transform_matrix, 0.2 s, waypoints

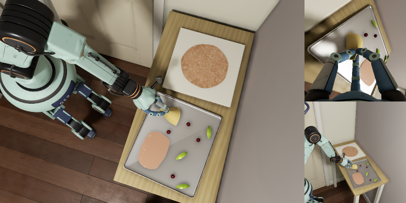R 474 176 53, 71 16 -69, 51 -79 34, 4, tips 0 -8 148, 9 6 149, -9 7 149. Base. Camera 567 -29 1036, -15 20 -97, 82 58 0
matrix: 0.492 0.508 0.707 0.474 0.590 -0.792 0.158 0.176 0.640 0.339 -0.689 0.053; gripper: 0.004; thumb: 0.000 -0.008 0.148; index: 0.009 0.006 0.149; middle: -0.009 0.007 0.149
base: 0.000 0.000 0.000

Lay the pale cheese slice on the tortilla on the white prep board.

matrix: 0.435 0.488 0.757 0.483 0.591 -0.789 0.168 0.178 0.679 0.374 -0.632 0.086; gripper: 0.000; thumb: 0.000 0.002 0.143; index: -0.003 -0.002 0.141; middle: 0.004 -0.002 0.141
